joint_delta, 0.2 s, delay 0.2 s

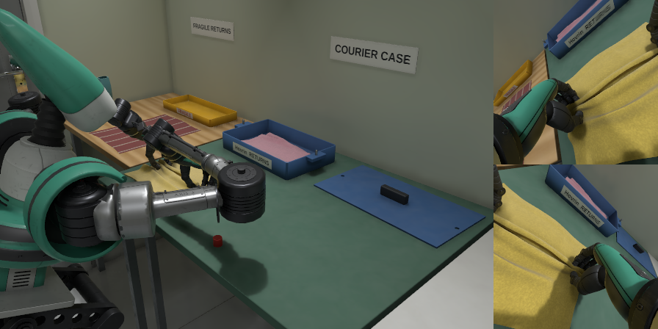R joints 111 33 -84 127 56 -97 92, 488 -19 15, 1 0 -100, 100 -5 1, 11, tips 17 43 118, 21 68 124, 4 71 123, -12 74 122, -27 76 110. L joints 117 73 -89 138 62 -77 67, 495 188 16, 1 0 -100, -100 3 -1, 26, tips 16 -34 121, 21 -72 124, 4 -77 124, -12 -77 122, -28 -79 109. Torso joints 86. Base. Camera -122 -961 601, 58 69 -42, 76 -65 -2

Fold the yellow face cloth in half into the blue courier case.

R499500500506502497504529t499475506i500506501m500503501r500500500l500500500 L499503500506501498502484t500495500i500509499m500510499r500509500l500509500
